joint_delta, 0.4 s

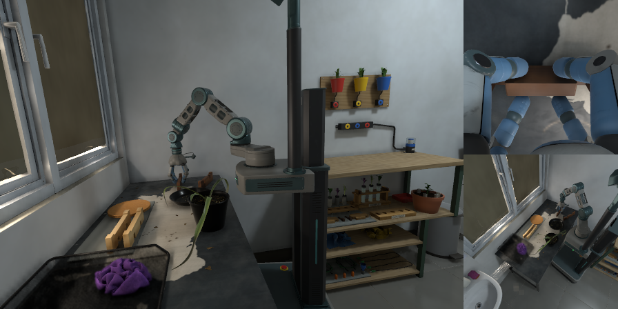R joints 58 -38 42 102 0 36 -75, 524 -273 43, 0 0 -100, 57 82 0, 48, tips 0 -33 157, 33 0 157, 0 33 157, -33 0 157. Torso joints 581. Base. Camera 161 1067 424, 3 -98 -18, -100 -2 -5

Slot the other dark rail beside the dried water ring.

R500500500500500500500489t500508500i495500500m500495500r505500500 B500500500
